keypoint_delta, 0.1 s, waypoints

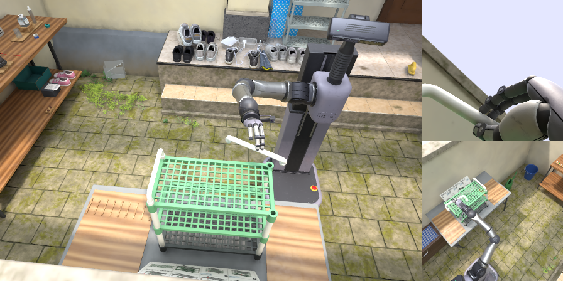R 162 677 588, 5 45 -89, -6 -89 -45, 11, tips 12 28 105, 20 51 105, 5 52 105, -8 35 48. Base. Camera 1196, 1 74 67, 100 -2 0

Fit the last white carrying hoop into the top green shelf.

R515515482532464486535482501t500509497i499496499m500496498r500500501 B500500500
